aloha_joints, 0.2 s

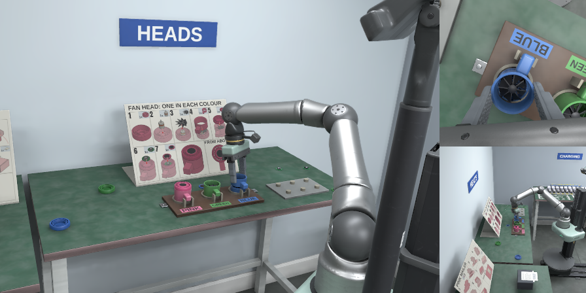R joints 63 57 73 84 -53 90 -171, 532 -229 66, -19 -1 -98, -6 100 0, 54. Torso joints 381. Base. Camera -229 933 644, 56 -76 -32, -79 -61 6
[1.106, 0.993, 1.279, 1.471, -0.925, 1.572, -2.987, 0.49, 0.381, 0.000, 0.000, 0.000]

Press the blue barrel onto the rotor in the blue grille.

[1.106, 1.001, 1.270, 1.482, -0.933, 1.556, -2.982, 0.41, 0.381, 0.000, 0.000, 0.000]
